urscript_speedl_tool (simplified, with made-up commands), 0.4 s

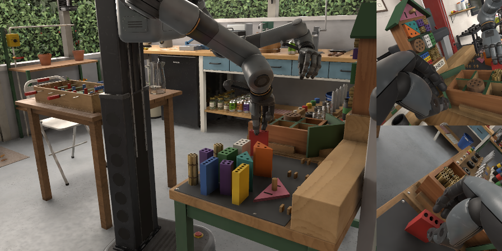R 212 347 1073, -1 100 1, 41 -1 91, 27, tips 17 25 124, 25 68 124, 6 68 124, -13 40 66. L 439 230 1365, -27 85 -46, -19 42 89, 10, tips 17 -34 123, 25 -60 124, 6 -60 125, -14 -60 121. Base. Camera 441, -1 29 96, 100 3 0

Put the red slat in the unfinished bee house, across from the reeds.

right: speedl(in_tool([0.000, 0.000, 0.022, 0.00, 0.00, 0.00]), a=5)
right: rq_move(188)
right: set_thumb([0.000, 0.004, 0.000])
right: set_index([0.000, 0.000, 0.000])
right: set_middle([0.000, 0.000, 0.000])
right: set_ring([0.000, 0.000, 0.000])
left: speedl(in_tool([0.000, 0.000, 0.000, 0.00, 0.00, 0.00]), a=5)
left: rq_move(230)
left: set_thumb([0.000, 0.000, 0.000])
left: set_index([0.000, 0.000, 0.000])
left: set_middle([0.000, 0.000, 0.000])
left: set_ring([0.000, 0.000, 0.000])
set_base([0.000, 0.000, 0.000])
